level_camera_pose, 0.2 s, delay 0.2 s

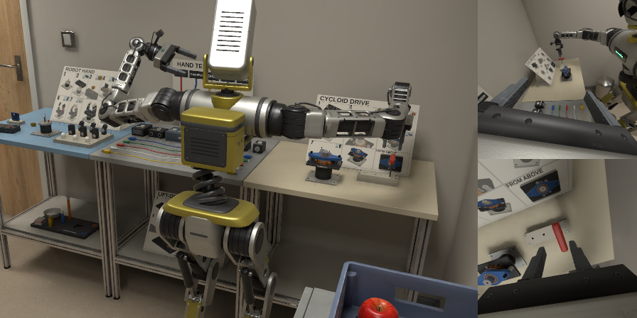R 595 549 1676, -1 100 0, 89 0 -45, 46. L -187 300 1843, 95 28 -16, -27 43 -86, 110. Base. Camera 704, 1 35 94, 100 -3 0
R649637669499600500589500455046 L453575711595528484473543414110 B500500500

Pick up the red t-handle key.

R651639669500600500594500466046
